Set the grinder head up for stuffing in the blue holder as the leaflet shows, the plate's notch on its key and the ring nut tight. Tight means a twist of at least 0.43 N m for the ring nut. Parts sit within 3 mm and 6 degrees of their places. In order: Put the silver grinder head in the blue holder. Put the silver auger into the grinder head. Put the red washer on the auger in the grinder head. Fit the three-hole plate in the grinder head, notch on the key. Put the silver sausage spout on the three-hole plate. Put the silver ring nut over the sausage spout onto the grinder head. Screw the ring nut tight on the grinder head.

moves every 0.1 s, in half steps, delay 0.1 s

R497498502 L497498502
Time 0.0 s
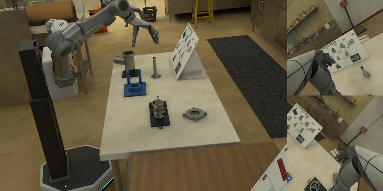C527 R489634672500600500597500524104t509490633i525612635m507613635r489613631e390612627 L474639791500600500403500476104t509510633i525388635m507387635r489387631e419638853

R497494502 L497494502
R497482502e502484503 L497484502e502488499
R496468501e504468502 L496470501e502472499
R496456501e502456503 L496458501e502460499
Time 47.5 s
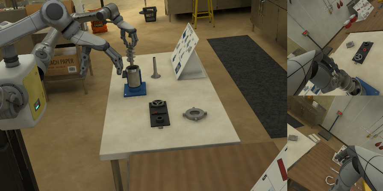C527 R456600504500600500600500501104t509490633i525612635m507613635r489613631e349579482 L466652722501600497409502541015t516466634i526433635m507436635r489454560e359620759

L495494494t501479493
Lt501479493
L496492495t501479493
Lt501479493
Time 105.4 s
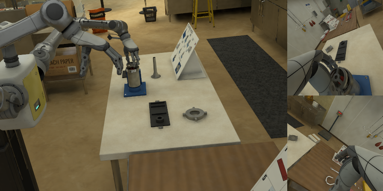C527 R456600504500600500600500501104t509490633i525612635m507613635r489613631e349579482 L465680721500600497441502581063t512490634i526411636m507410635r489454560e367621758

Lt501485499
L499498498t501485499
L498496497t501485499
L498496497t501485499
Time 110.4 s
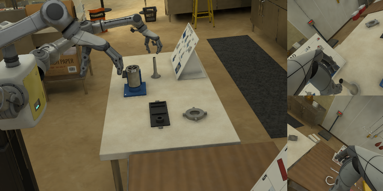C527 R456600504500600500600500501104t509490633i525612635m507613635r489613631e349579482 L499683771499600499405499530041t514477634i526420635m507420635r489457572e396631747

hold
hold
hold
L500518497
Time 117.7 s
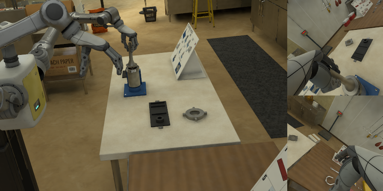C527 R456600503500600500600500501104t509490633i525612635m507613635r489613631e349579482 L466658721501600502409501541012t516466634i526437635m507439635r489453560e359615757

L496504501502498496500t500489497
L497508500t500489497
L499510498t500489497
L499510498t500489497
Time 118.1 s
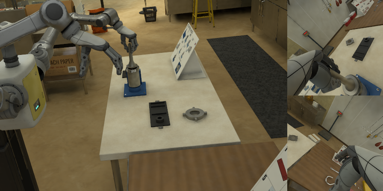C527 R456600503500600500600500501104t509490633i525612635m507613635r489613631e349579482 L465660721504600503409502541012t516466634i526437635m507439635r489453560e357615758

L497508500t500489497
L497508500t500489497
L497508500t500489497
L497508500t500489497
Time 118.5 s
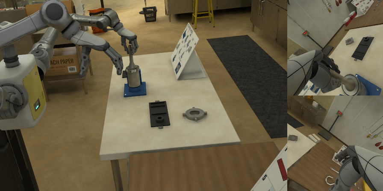C527 R456600503500600500600500501104t509490633i525612635m507613635r489613631e349579482 L466662721504600503409502541012t516466634i526437635m507439635r489453560e357615758

L497506500t500489497
Lt500489497
L497498500t500489497
Lt500489497
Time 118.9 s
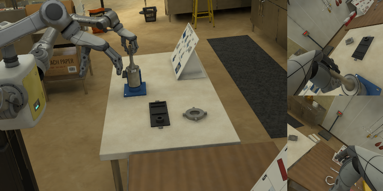C527 R455600503500600500600500501104t509490633i525612635m507613635r489613631e349579482 L466663721504600503409502541012t516466634i526437635m507439635r489453560e357615758

Lt499489497
L497498500t499489497
Lt499489497
Lt499489497
L497500500t500494499i499505499m500501500
Lt500499500i500501500m500501500
L497502500t500501500i500499500m500499500
hold
Lt500501500i500499500m500498500
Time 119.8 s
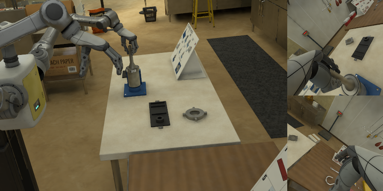C527 R456600503500600500600500501104t509490633i525612635m507613635r489613631e349579482 L465663721504600503409502541014t516467634i527436636m507438636r489453560e357615758

Lt500501500i500499500
Lt499504500i500495500m500495500
Lt499507500i499491500m500489500r500502505
L497488500t498510500i499489500m500487500
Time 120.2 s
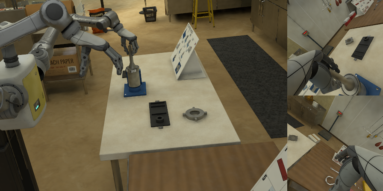C527 R456600503500600500600500501104t509490633i525612635m507613635r489613631e349579482 L465663721504600503409502541020t515470634i527432636m507434635r489453560e357615758

L499468498t499509500i499490500m500488500r500501506
L499444498t499505500r500501506
L499426498t500501500r500501505
L496426498r500501504
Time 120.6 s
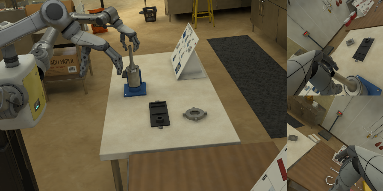C527 R456600503500600500600500501104t509490633i525612635m507613635r489613631e349579482 L466655721504600503409502541042t514479634i525421636m507421636r489456568e357615758

L497438500
L497460500
hold
L497496500
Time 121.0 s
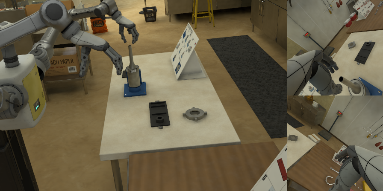C527 R456600503500600500600500501104t509490633i525612635m507613635r489613631e349579482 L465644721504600503409502541041t514478634i525420636m507420636r489456571e359613757

L497498500
hold
L504490495500498500500t500502500i500498500m500498500
L513476483496490501500t499506500i500494500m500494500
L528478467492482503500t499509500i500491500m500491500
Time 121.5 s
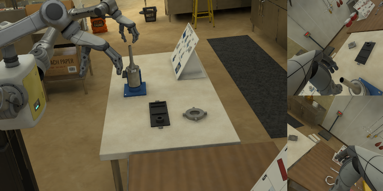C527 R455600503500600500600500501104t509490633i525612635m507613635r489613631e349579482 L466643720503600503408502539043t514479634i525419636m507419636r489456571e360613757

L549502445492478503500t498511500i500489500m500489500
L562528428491476501500t498511500i500489500m500489500
L564542424490476500500t498511500i500489500m500489500e572508480
L560546429490478497500t498511500i500489500m500489500e569514479
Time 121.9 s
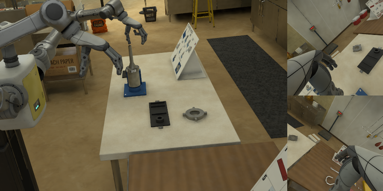C527 R456601503500600500600500501104t509490633i525612635m507613635r489613631e349579482 L477645708501600496403502523069t512492635i525406636m507406636r489456571e372614754

L558548431489478495500t498511499i500489500m500489500e568518478
L557554432489476495500t498511499i500489500m500489500e573526474
L558554431490476497500t499510499i500491500m500490500e575530470
L558554431490476497500i500495499e574530466
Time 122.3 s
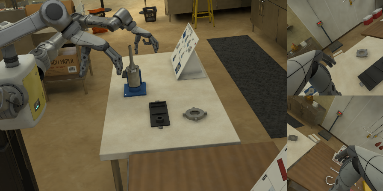C527 R456600503500600500600500501104t509490633i525612635m507613635r489613631e349579482 L491656694504599489400504506098t509506634i526391636m507392636r489456571e386617750

L558554431489476495500
L558554431489476495500
L557554432489476495500
L558554431489476495500
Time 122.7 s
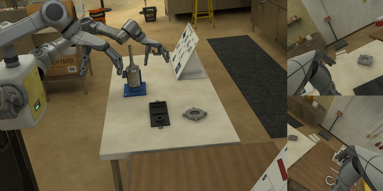C527 R456600503500600500600500501104t509490633i525612635m507613635r489613631e349579482 L504667679507598483401505488104t509510633i525391636m507388636r489456571e402624742

L558554431490476497500
L559554432490476497500
L559554432489476495500
L557554432489476495500e560544427
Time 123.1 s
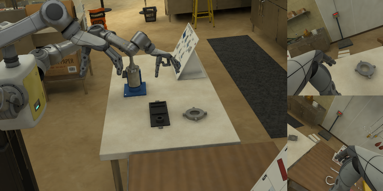C527 R456601503500600500600500501104t509490633i525612635m507613635r489613631e349579482 L518679664512597477404505471104t509510633i525391636m507388636r489456571e417633730

L557556432490476497500
L557552432490476497500
L558554433489476495500
L558554433489476495500
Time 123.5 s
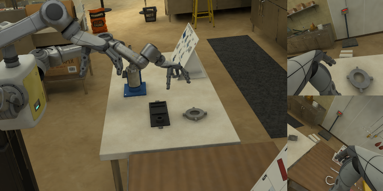C527 R456601503500600500600500501104t509490633i525612635m507613635r489613631e349580482 L531690649517595472411503454104t509510633i525391636m507388636r489456571e429642714

L558554433489476495500
L553558437489476495500e533548389
L542566449491476494500e523548399
L525566467494478495500e511546423
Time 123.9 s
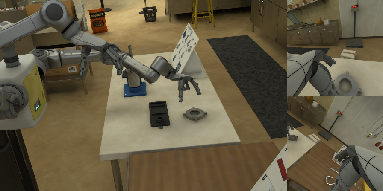C527 R456601503500600500600500501104t509490633i525612635m507613635r489613631e349579482 L544702635524592468420500440104t509510633i525391636m507388636r489456571e438652693

L511556485495484494500
L502536499496490495500
hold
hold
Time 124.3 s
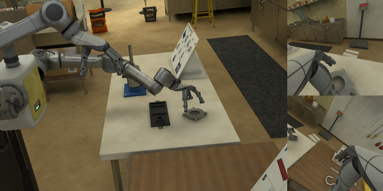C527 R456601503500600500600500501104t509490633i525612635m507613635r489613631e349580482 L547712632529590468427500432104t509510633i525391636m507388636r489456571e439660683

hold
L498500501
hold
hold
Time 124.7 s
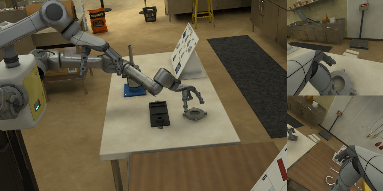C527 R456601503500600500600500501104t509490633i525612635m507613635r489613631e349580482 L547713632530590468427500432104t509510633i525391636m507388636r489456571e439660682

hold
hold
L496498505
hold
hold
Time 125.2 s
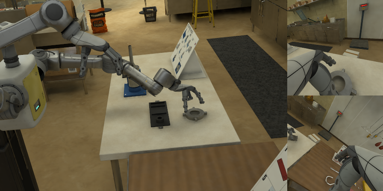C527 R456601503500600500600500501104t509490633i525612635m507613635r489613631e349580482 L547713632530590468427500432104t509510633i525391636m507388636r489456571e439660683

L497496502
hold
L497498502
L497510502
L497524502500498500500
L496534501
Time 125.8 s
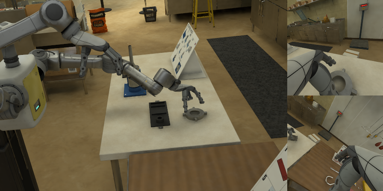C527 R456601503500600500600500501104t509490633i525612635m507613635r489613631e349580482 L546713632530590468427500432104t509510633i525391636m507388636r489456571e439661683

L496536501
L497532502499500498500
L497524502
L497514502
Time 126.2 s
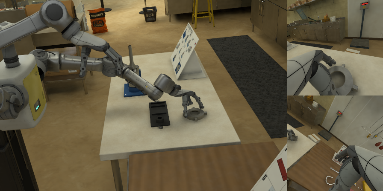C527 R456601503500600500600500501104t509490633i525612635m507613635r489613631e349580482 L546721632530590468427500431104t509510633i525391636m507388636r489456571e438666681

hold
hold
Lt500497500i500497499m500501499
Lt501493501i500501500m500504500
Lt501493501m500504500
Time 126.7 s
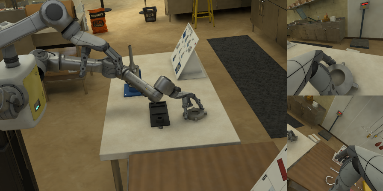C527 R456601503500600500600500501104t509490633i525612635m507613635r489613631e349580482 L546723632530590468427500431104t509509633i525391636m507388636r489456571e438667681

Lt501494500i500501499m500505500
Lt500501500i500494498m500505500
Lm500505500
Lm500505500
Lt500496501i500496499m500501500
Lt500484502i500503501m500506500r500500498
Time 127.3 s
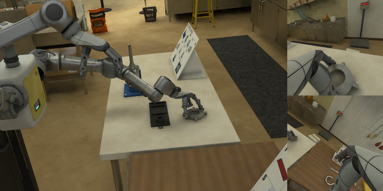C527 R456601503500600500600500501104t509490633i525612635m507613635r489613631e349580482 L546723632530590468427500431096t509506634i525392636m507395635r489456571e438667681

Lt501473501i500509502m500512500r500500497
Lt501469501i500513503m500516500r500500497
Lt500471500m500517499r500500497
Lt500472500i499511502m500518499r500500497
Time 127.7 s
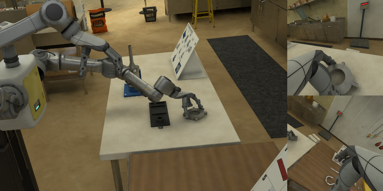C527 R456601503500600500600500501104t509490633i525612635m507613635r489613631e349580482 L546723632530590468427500431090t510501634i526393637m507395635r489456568e438667681

Lt500472500r500500497
Lt500471500r500500497
Lt500471500i499510502r500499497
Lt500472500r500499497
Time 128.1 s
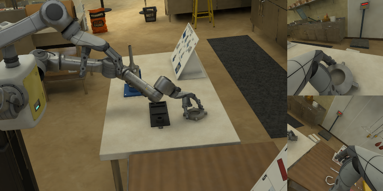C527 R456601503500600500600500501104t509490633i525612635m507613635r489613631e349580482 L546723632530590468427500431090t510501634i526394637m507395635r489456565e438667681

L498482501t500472500r500499497
L498460501t500472500r500499498e504472502
L497446502t500472500
L494446502t500472500m500518499r500498499
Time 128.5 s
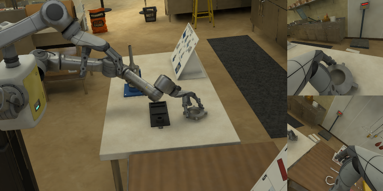C527 R456601503500600500600500501104t509490633i525612635m507613635r489613631e349580482 L547720632530590468427500431090t510501634i526394637m507395635r489455561e438665682

L495464504t500472500
Lt500472500
L498494501t500472500
Lt500472500
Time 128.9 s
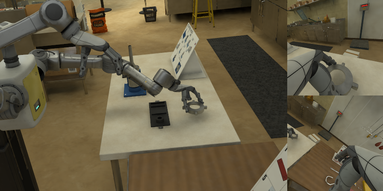C527 R456600503500600500600500501104t509490633i525612635m507613635r489613631e349580482 L546713632530590468427500431090t510501634i526394637m507395635r489453560e439661683

Lt499472500
Lt499472500
L491490509t499472500i498510502
L479476522t499472500
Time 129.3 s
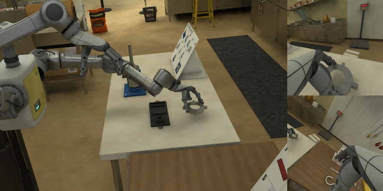C527 R456601503500600500600500501104t509490633i525612635m507613635r489613631e349580482 L546713632530590468427500431090t510501634i526394637m507395635r489453560e439661683

L465460540499504498500t499472500
L451446555497506500500t499472500m501518499
L442436567497506500500t499472500i499509502e471464600
L437432570497508500500t499472500e469462597
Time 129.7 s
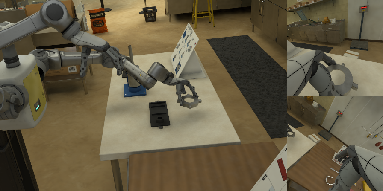C527 R456601503500600500600500501104t509490633i525612635m507613635r489613631e349580482 L539705640530589467426500433090t510501634i525394637m507395635r489453560e436657696

L439432569500508500500t499472500e461458593
L438434567500508500500t499472500
L438432567498508501500t499472499
L439432569498508501500t499472499
